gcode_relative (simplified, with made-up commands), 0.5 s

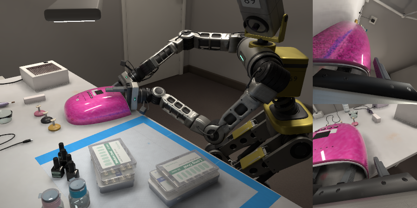R 679 -7 25, 78 35 -52, 46 -88 9, 52. L 655 124 77, 95 31 8, -12 11 99, 53. Camera 367 1191 576, 8 -89 -44, -100 -8 0

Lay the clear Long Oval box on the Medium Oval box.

T1 G91 G1 X-37.5 Y-16.9 Z33.7
T2 G91 G1 X-68.8 Y-20.9 Z-0.8 A-0.5 B0.0 C0.6 S52.5
